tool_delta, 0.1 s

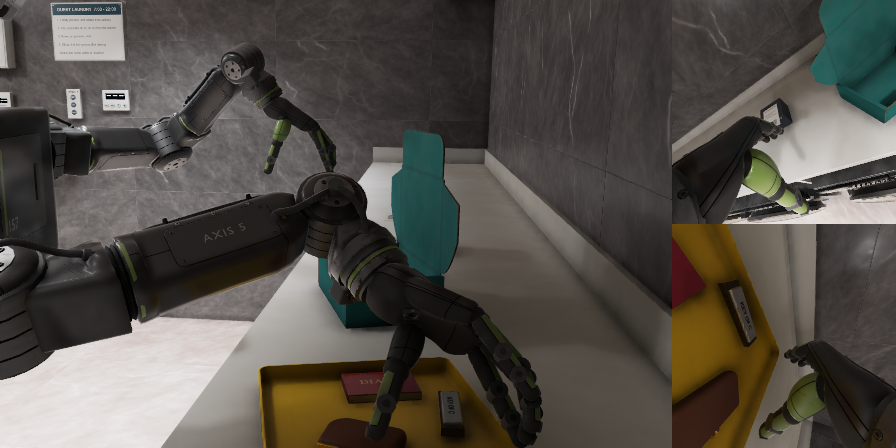R 94 267 501, -2 72 -70, 100 3 -1, 96, tips 15 -12 123, 21 106 124, 4 106 125, -13 107 122, -28 104 102. L -70 142 1280, 0 100 0, -100 0 -8, 96, tips 15 12 123, 21 -106 124, 4 -106 125, -13 -107 122, -28 -104 102. Base. Camera 319, 0 19 98, 100 -1 0

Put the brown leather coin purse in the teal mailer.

R507475516514513475500t500500500i500500500m500500500r500500500l500500500 L500500500500500500500 B500500500
